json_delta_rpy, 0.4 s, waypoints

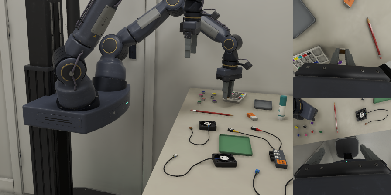R 440 67 250, 0 0 -100, 0 -100 0, 110. L 582 211 53, 0 0 -100, -60 -80 0, 18. Camera 695 -1288 475, -29 91 -29, 95 31 2

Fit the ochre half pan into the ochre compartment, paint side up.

{"right": {"position": {"x": 0.0, "y": 0.2, "z": 0.0}, "rotation": {"roll": 0.0, "pitch": -0.1, "yaw": 0.0}}, "left": {"position": {"x": 13.0, "y": 118.4, "z": -0.5}, "rotation": {"roll": 0.1, "pitch": 0.1, "yaw": 19.6}, "grip": 0.12}}
